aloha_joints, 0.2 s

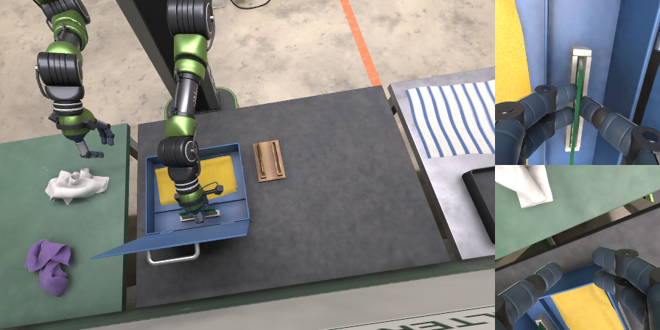R joints -15 -6 117 -25 -70 -144, 503 -158 166, 14 0 -99, -93 34 -13, 26, tips 0 -22 146, 12 21 146, -12 21 147. L joints -13 27 55 -18 -35 -157, 714 96 59, 16 0 -99, 99 -1 16, 0, tips 0 7 145, 12 -8 146, -12 -8 146. Torso joints 766. Base. Camera 887 264 835, -36 -2 -93, 15 99 -7
[-0.234, 0.479, 0.958, -0.307, -0.613, -2.742, 0.00, 0.000, 0.007, 0.145, 0.012, -0.008, 0.146, -0.012, -0.008, 0.146, -0.264, -0.097, 2.036, -0.436, -1.222, -2.515, 0.21, 0.000, -0.022, 0.146, 0.012, 0.021, 0.146, -0.012, 0.021, 0.147, 0.766, 0.000, 0.000, 0.000]

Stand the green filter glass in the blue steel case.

[-0.231, 0.501, 0.904, -0.318, -0.582, -2.729, 0.00, 0.000, -0.004, 0.140, 0.012, 0.003, 0.142, -0.012, 0.002, 0.142, -0.264, -0.096, 2.036, -0.436, -1.222, -2.515, 0.21, 0.000, -0.022, 0.146, 0.012, 0.021, 0.147, -0.012, 0.021, 0.147, 0.766, 0.000, 0.000, 0.000]
